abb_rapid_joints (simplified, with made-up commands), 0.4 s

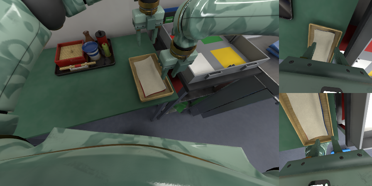R joints 113 31 -98 118 127 -100 96, 429 -94 115, 0 1 -100, 36 -93 -1, 37. L joints 110 6 -91 65 133 -112 117, 586 14 151, 1 0 -100, 36 -93 1, 60. Torso joints 228. Base. Head 6 64. Camera 176 5 440, 43 4 -90, 10 -100 0
T_ROB_R: MoveAbsJ [113.3,31.4,-98.0,118.3,127.1,-99.9,95.9], v10, fine, tool0;
T_ROB_R: g_MoveTo 37.0;
T_ROB_L: MoveAbsJ [110.1,6.3,-91.3,65.3,133.2,-112.4,116.6], v10, fine, tool0;
T_ROB_L: g_MoveTo 60.2;
Set_torso [228.1];
Set_base [0.0,0.0,0.0];
Set_head [5.6,64.2];

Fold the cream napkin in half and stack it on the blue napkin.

T_ROB_R: MoveAbsJ [118.0,31.1,-96.9,117.6,133.2,-101.7,95.9], v100, fine, tool0;
T_ROB_R: g_MoveTo 45.0;
T_ROB_L: MoveAbsJ [113.0,24.2,-92.1,89.3,136.7,-112.7,120.7], v300, fine, tool0;
T_ROB_L: g_MoveTo 70.2;
Set_base [0.1,-0.2,0.0];
Set_head [5.6,64.1];
